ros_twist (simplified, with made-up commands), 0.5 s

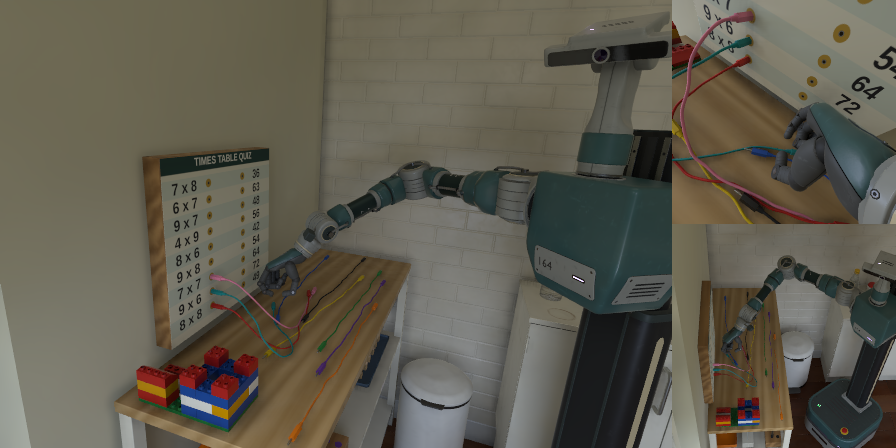R 568 -398 51, 8 30 -95, 95 -32 -2, 10, tips 17 29 106, 18 65 108, 7 44 74, -10 40 66, -21 39 60. Base. Camera 667 543 511, -24 -93 -26, -97 24 5

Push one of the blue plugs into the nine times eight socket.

twist: {linear: {x: -0.002, y: -0.003, z: -0.049}, angular: {x: -0.13, y: -0.01, z: 0.27}}
gripper: {position: 0.011}
thumb: {thumb_x: 0.000, thumb_y: 0.000, thumb_z: 0.000}
index: {index_x: 0.000, index_y: 0.000, index_z: 0.000}
middle: {middle_x: 0.000, middle_y: 0.000, middle_z: 0.000}
ring: {ring_x: 0.000, ring_y: 0.000, ring_z: 0.000}
little: {little_x: 0.000, little_y: 0.000, little_z: 0.000}
cmd_vel: {linear: {x: 0.000, y: 0.000}, angular: {z: 0.000}}
